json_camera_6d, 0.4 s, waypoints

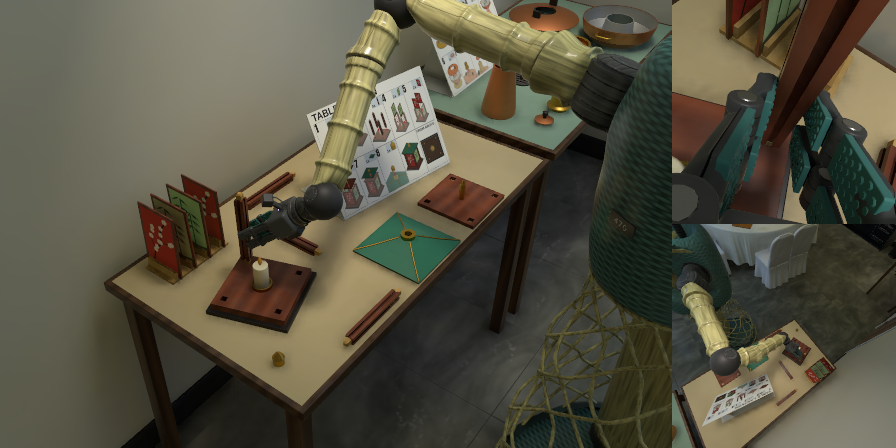R -199 25 1719, -74 33 58, 31 -60 74, 22. Base. Camera 1222, -1 -78 -63
{"arm": {"position": [-0.199, 0.025, 1.719], "rotation": [-0.594, -0.727, -0.345, 0.310, -0.603, 0.735], "gripper": 0.022}, "base": [0.000, 0.000, 0.000]}

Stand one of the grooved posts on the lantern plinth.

{"arm": {"position": [-0.198, 0.031, 1.724], "rotation": [-0.594, -0.727, -0.345, 0.309, -0.602, 0.736], "gripper": 0.000}, "base": [0.000, 0.000, 0.000]}
